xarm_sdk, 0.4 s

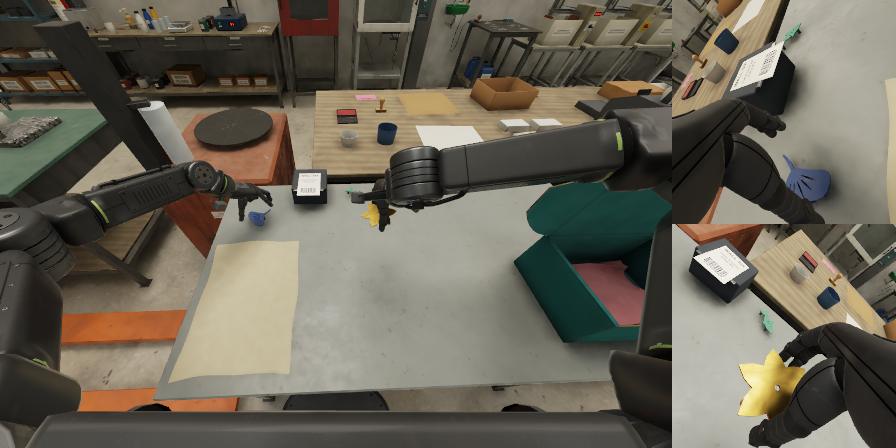R 479 -98 202, -1 0 -100, 100 0 -1, 63, tips 12 -1 105, 20 76 105, 4 74 105, -8 36 47, -18 35 43. L 609 248 72, 0 -1 -100, -67 74 -1, 81, tips 13 11 103, 20 -88 105, 5 -90 105, -8 -34 55, -18 -32 50. Base. Head 0 50. Camera 132 1 577, 64 0 -77, 0 -100 0
right.set_servo_cartesian([478.7, -98.0, 201.8, -179.7, 0.0, 89.9])
right.set_gripper_position(669)
right.move_thumb(11.8, -1.4, 104.6)
right.move_index(20.3, 75.5, 105.0)
right.move_middle(4.3, 73.7, 104.7)
right.move_ring(-8.1, 36.2, 46.8)
right.move_little(-18.4, 35.3, 42.8)
left.set_servo_cartesian([609.1, 248.1, 71.7, -179.7, -0.1, -138.1])
left.set_gripper_position(850)
left.move_thumb(12.6, 10.6, 103.2)
left.move_index(19.7, -87.7, 104.8)
left.move_middle(5.4, -89.7, 105.3)
left.move_ring(-8.2, -33.6, 55.5)
left.move_little(-18.2, -32.5, 49.7)
base.move(0.0, 0.0, 0.0)
head.move(0.0, 49.9)

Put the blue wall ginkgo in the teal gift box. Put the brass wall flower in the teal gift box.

right.set_servo_cartesian([478.7, -98.0, 202.1, -179.7, 0.0, 89.9])
right.set_gripper_position(512)
right.move_thumb(13.0, 5.2, 105.3)
right.move_index(19.9, 70.0, 105.2)
right.move_middle(4.2, 72.8, 104.7)
right.move_ring(-8.2, 35.9, 47.1)
right.move_little(-18.1, 35.3, 42.8)
left.set_servo_cartesian([616.2, 250.3, 66.6, -179.7, -0.1, -138.1])
left.move_thumb(12.7, 10.1, 103.6)
left.move_index(19.8, -89.1, 104.7)
left.move_middle(5.3, -90.1, 105.1)
left.move_ring(-8.2, -33.6, 55.6)
left.move_little(-17.9, -32.5, 49.0)
head.move(0.2, 50.0)
